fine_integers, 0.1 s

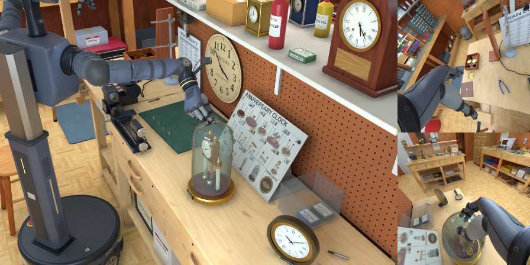R 58 -805 331, 18 -61 -77, -96 -26 -1, 20, tips 14 27 124, 23 65 125, 5 60 125, -10 43 56, -22 42 51. L 540 174 456, 0 0 -100, -100 0 0, 96, tips 15 12 123, 21 -106 124, 4 -106 125, -13 -107 122, -28 -104 102. Base. Camera -1114 -1381 1111, 74 40 -54, 48 -88 0
5814,-80525,33141,20883,-16026,7580,2028,1447,2745,12418,2316,6499,12529,545,6047,12512,-1009,4345,5574,-2194,4171,5087,54012,17434,45637,-22209,22210,16,9600,1507,1200,12309,2107,-10565,12424,400,-10619,12530,-1251,-10690,12154,-2812,-10437,10222,0,0,0

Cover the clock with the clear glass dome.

5817,-80327,33120,20868,-16019,7596,528,2032,6043,11122,2073,4600,11828,529,4741,11910,-1020,4372,5552,-2152,4158,5116,54006,17605,45616,-22217,22217,-3,9600,1507,1200,12309,2107,-10565,12424,400,-10619,12530,-1252,-10690,12154,-2812,-10437,10222,0,1,4
